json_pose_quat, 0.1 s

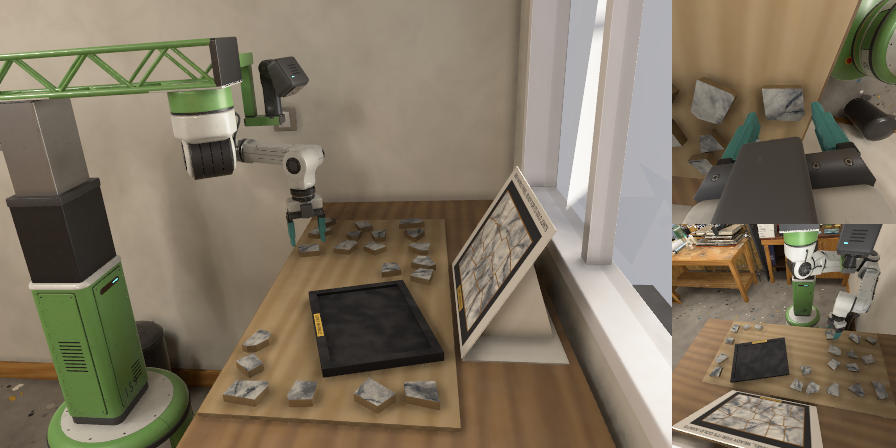R 496 209 50, 0 0 -100, -93 -37 -1, 75. Base. Camera 809 -1149 605, -16 92 -35, 99 14 -7
{"arm": {"position": [0.496, 0.209, 0.050], "rotation": [0.002, -0.826, 0.563, -0.001], "gripper": 0.075}, "base": [0.000, 0.000, 0.000]}

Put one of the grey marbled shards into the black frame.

{"arm": {"position": [0.496, 0.209, 0.036], "rotation": [0.002, -0.826, 0.564, -0.001]}}
